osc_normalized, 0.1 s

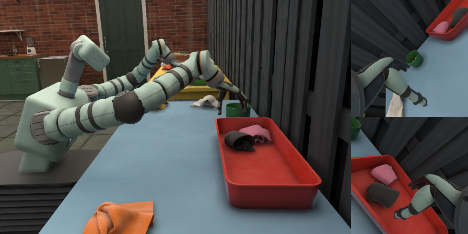R 766 -180 159, 7 0 -100, 100 3 7, 70, tips 13 -2 104, 18 81 105, 3 80 106. L 635 260 193, 9 -2 -100, -98 17 -9, 81, tips 13 10 103, 18 -88 105, 3 -88 105. Base. Camera 526 -1113 425, 4 96 -29, 100 -6 -4

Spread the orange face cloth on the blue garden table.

[-0.055, -0.050, 0.026, 0.004, -0.007, -0.012, -0.74, 0.000, 0.000, 0.000, 0.000, 0.000, 0.000, 0.000, 0.000, 0.000, 0.000, 0.000, 0.000, 0.000, 0.000, 0.000, -1.00, 0.000, 0.000, 0.000, 0.000, 0.000, 0.000, 0.000, 0.000, 0.000, 0.000, 0.000, 0.000]
